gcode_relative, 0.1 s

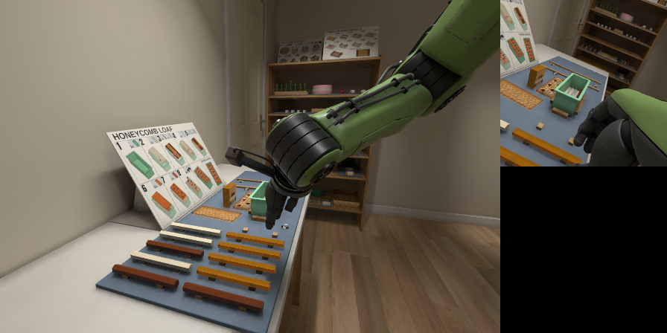R 216 -511 117, 7 -30 -95, -64 -74 19, 20, tips 15 29 124, 24 64 125, 7 65 126, -10 40 66. Base. Camera 422 -135 330, -38 -89 -25, -92 39 -1

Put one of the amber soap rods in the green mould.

G91 G1 X-2.6 Y-2.5 Z-10.2 A0.4 B-0.7 C-0.1 S20.3
